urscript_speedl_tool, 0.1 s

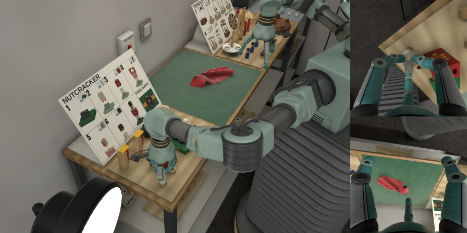R 355 689 1167, 0 100 0, -80 0 -60, 142, tips 0 -82 147, 71 41 147, -71 41 147. L -51 853 675, -1 100 -1, -82 0 57, 19, tips 0 18 146, 16 -9 146, -15 -8 146. Base. Camera 931, 0 66 75, 100 1 0

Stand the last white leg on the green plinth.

speedl(in_tool([0.000, 0.000, 0.000, 0.00, 0.00, 0.00]), a=5) # right
rq_move(0) # right
set_thumb([0.000, 0.000, 0.000]) # right
set_index([0.000, 0.000, 0.000]) # right
set_middle([0.000, 0.000, 0.000]) # right
speedl(in_tool([0.002, 0.000, -0.104, 0.00, 0.00, 0.00]), a=5) # left
rq_move(247) # left
set_thumb([0.000, 0.000, 0.000]) # left
set_index([0.000, 0.000, 0.000]) # left
set_middle([0.000, 0.000, 0.000]) # left
set_base([0.000, 0.000, 0.00])
